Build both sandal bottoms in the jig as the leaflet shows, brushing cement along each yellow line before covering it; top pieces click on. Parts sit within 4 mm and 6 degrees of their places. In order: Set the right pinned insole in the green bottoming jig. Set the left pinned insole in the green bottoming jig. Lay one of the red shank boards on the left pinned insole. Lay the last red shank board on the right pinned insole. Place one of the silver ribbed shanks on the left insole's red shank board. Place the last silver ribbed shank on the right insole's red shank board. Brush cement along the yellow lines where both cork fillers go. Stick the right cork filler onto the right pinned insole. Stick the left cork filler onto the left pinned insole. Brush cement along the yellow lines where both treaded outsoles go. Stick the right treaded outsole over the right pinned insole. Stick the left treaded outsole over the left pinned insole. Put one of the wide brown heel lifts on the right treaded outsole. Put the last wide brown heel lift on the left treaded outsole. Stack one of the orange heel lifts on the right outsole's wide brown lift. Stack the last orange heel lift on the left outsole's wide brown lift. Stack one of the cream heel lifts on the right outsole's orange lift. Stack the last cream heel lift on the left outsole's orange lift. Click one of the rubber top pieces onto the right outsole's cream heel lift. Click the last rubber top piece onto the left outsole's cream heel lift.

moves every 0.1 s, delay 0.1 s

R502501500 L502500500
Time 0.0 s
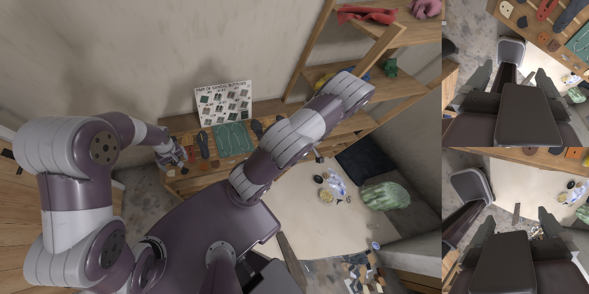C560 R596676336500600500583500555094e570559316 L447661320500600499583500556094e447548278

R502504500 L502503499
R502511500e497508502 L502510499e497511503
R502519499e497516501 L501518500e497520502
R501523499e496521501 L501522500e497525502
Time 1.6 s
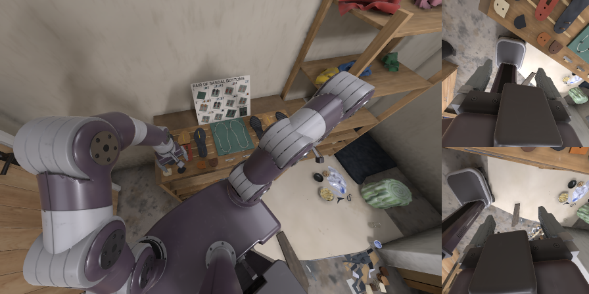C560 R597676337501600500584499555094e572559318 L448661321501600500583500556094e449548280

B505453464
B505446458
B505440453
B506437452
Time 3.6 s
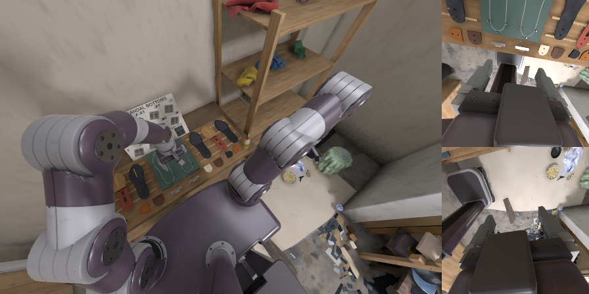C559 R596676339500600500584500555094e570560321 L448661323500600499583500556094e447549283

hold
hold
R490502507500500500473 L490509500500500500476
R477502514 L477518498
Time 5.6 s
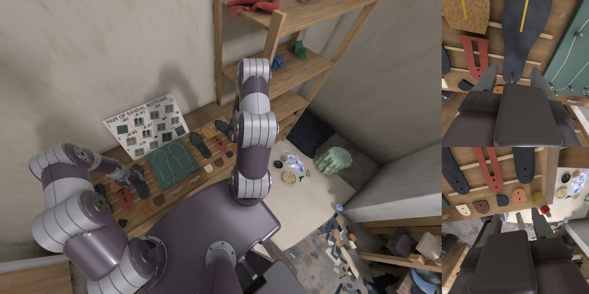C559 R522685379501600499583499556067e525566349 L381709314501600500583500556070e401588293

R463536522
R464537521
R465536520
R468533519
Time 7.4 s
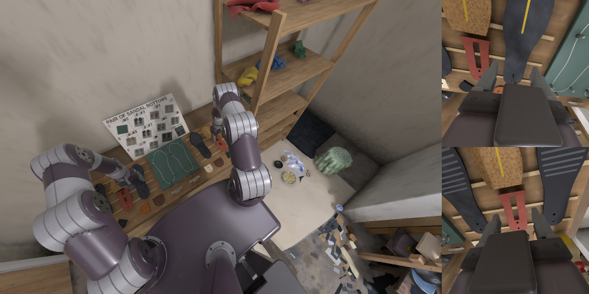C559 R497709393500600500583500556067e507594361 L381709314500600499583501556070e401589293

hold
hold
L501509501
L502517502
L502523502501500500500
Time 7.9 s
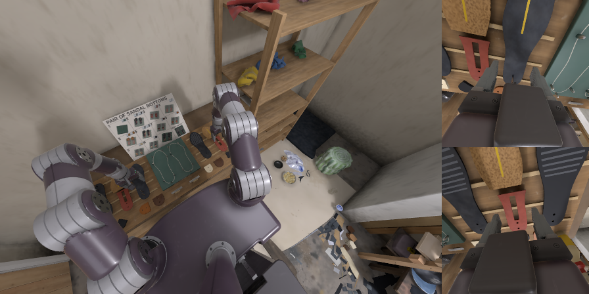C559 R497709393500600500583500556067e507594361 L381711314500600499583501556070e400590293

R501501501 L501523502
L501519501
L501513501500500500500
L501507501
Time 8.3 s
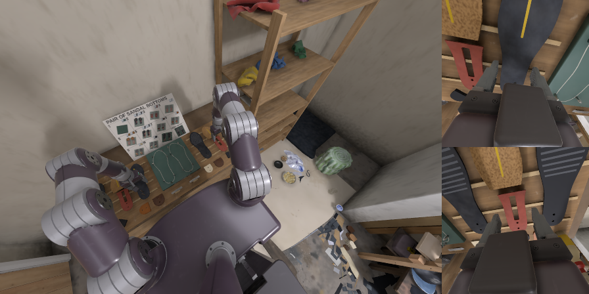C559 R497709393500600500583500556067e507594360 L381719314500600500583500556070e399598294

hold
hold
L501501500500500500460
L501501500500500500460
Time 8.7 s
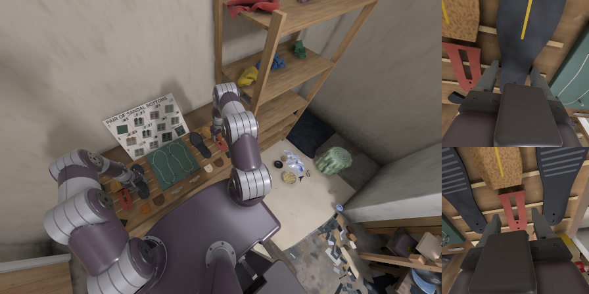C559 R497709393500600500583500556067e507594361 L381721315501600500583500556070e399600294

L501501500500500500460
L501501501500500500490
L501501501500500500490
L501501501500500500490
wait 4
L505490503
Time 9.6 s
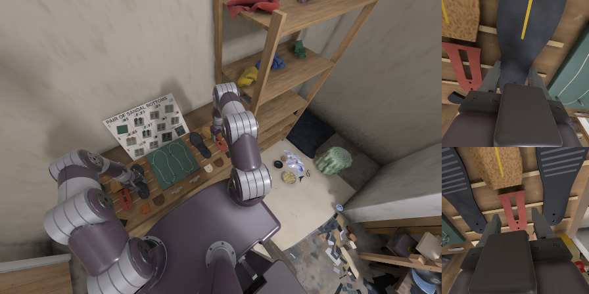C559 R497709393500600500583500556067e507594361 L381721315501600500583500556059e399600294

L511480507
L524478517
L537484526
L545491532
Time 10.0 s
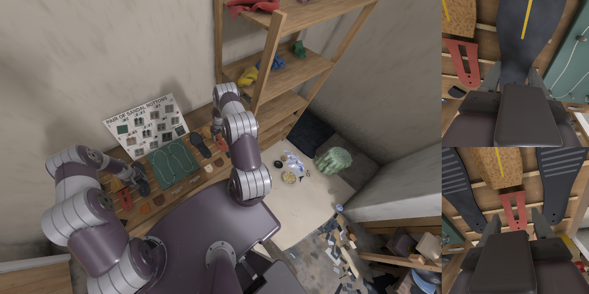C559 R497709394500600500583500556067e507594361 L386715318501600500582500557059e403594296

L546496534
L545499532
L541500530
L532501523
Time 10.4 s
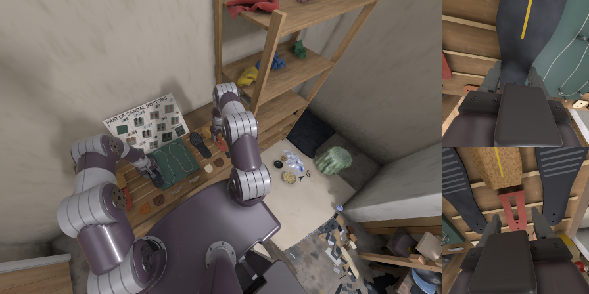C560 R497709393500600500583500556067e507594360 L403712330500600499583501556059e417592304

L522502516
L512502508
L504501504
hold
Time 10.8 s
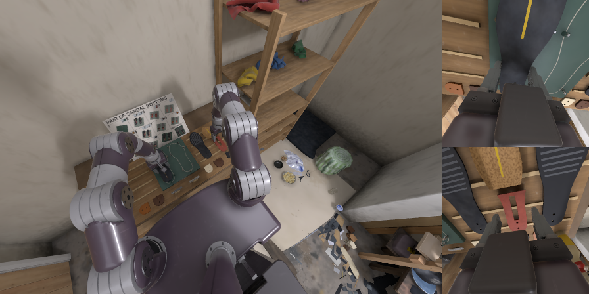C560 R497709393500600500583500556067e507594360 L413712337500600499583500556059e424594307

hold
L501505501500500501500
L502509502
L502512501
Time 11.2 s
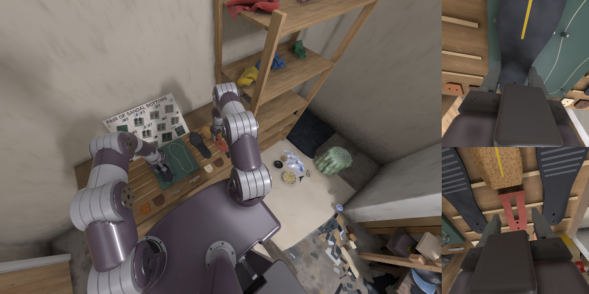C559 R497709393500600500583500556067e507594360 L413712337500600499583500556059e424594307

L501512501
L500512501
L501512501
L501508501
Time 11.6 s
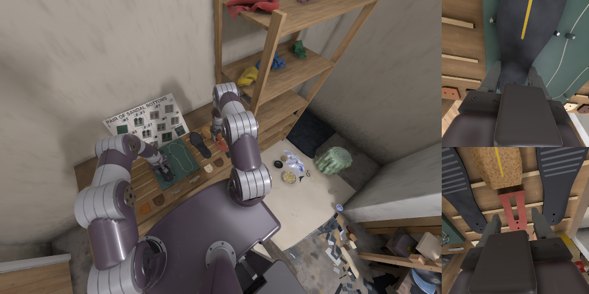C560 R497709393500600500583500556067e507594360 L413718337500600499583500556059e424600308

L501503500501501500510
L501501500500500501509
L501501501500500501500
hold
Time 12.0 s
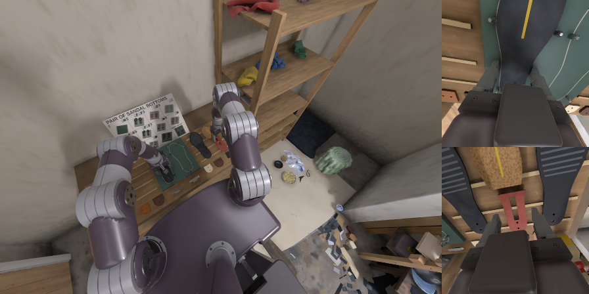C559 R497709393500600500583500556067e507594360 L413719337499600500583501556068e424600308

hold
hold
L498491499500497500500
L493483497500491500500
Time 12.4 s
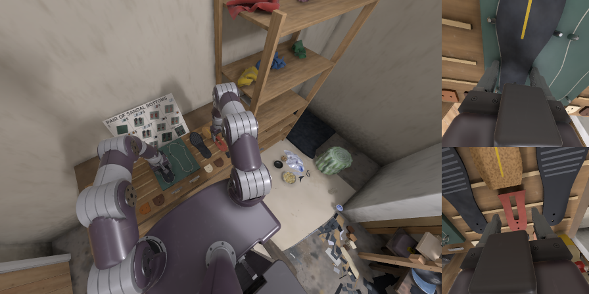C560 R497709393500600500583500556067e507594360 L413719337499600500583501556068e424600308

L479486491500477500500
L466495483500464500500
L459499479500456500500
L458499479499454500500
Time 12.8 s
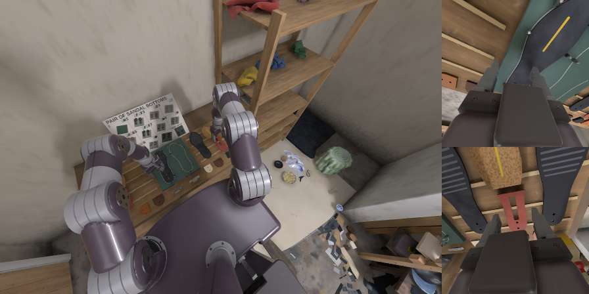C560 R497709393500600500583500556067e507594360 L403713332499600500556500583068e418595305

L457499480499455500500
L457499480500455500500
L457499478500454500500
L457498478500454501500
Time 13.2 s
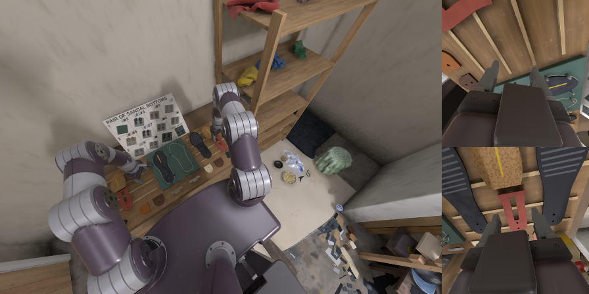C560 R497709393500600500583500556067e507594360 L383713323501600500485501599068e403594297

L457498478500455501500
L456498478500455501500
L455499478500455500500
L453498478500455501500
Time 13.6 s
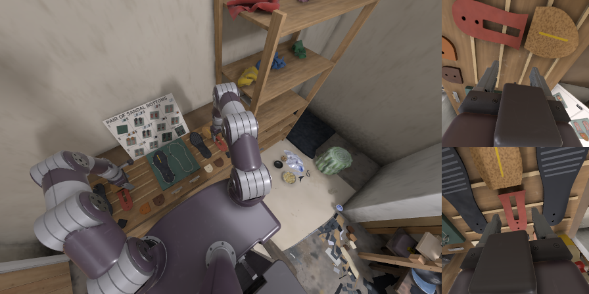C559 R497709393500600500583500556067e507594361 L364712314501600500427501569068e392596288

L456498478499455501500
L459498479499455501500
L461499480500455501500
L460498480500455501500
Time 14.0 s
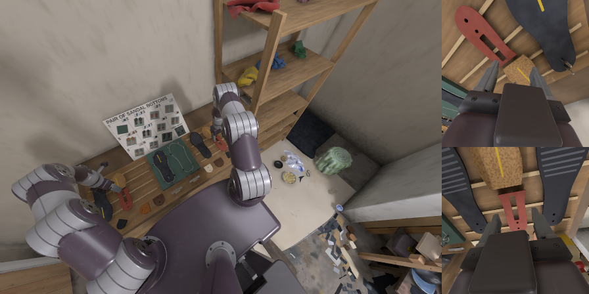C559 R497709393500600500583500556067e507594361 L348711306501600499402501518068e385598282

L461498481500457501500
L464498482500461501500
L472499486500470501500
L481499490500479501500
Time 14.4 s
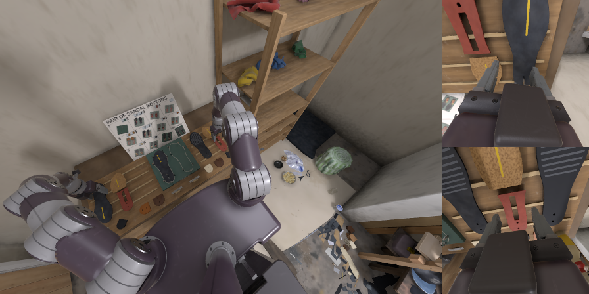C559 R497709394500600500583500556067e508594361 L332710298501600500408500460068e379604275

L492500495500489501500
hold
hold
hold
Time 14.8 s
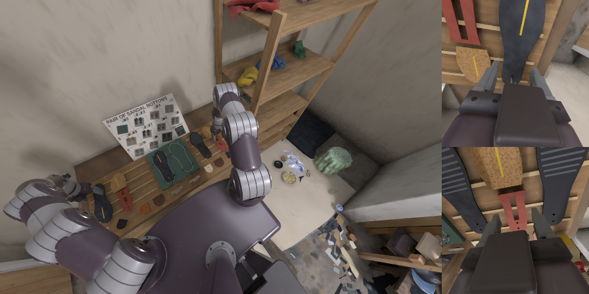C559 R497709394500600500583500556067e508594361 L328710296500600500415500447068e377607273

L502508501
L502516501499501499500
L502522501
L502522501
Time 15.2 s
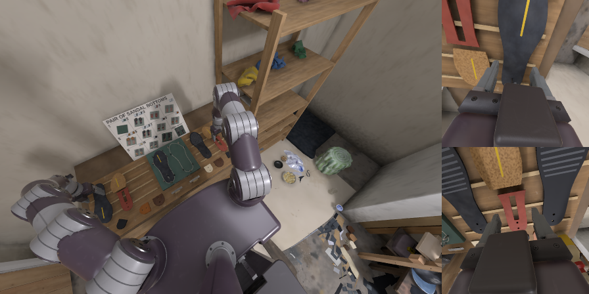C559 R497709394500600500583500556067e507594361 L328715297501600499414500448068e376614273

L502518500
L502512500
L502506500
hold
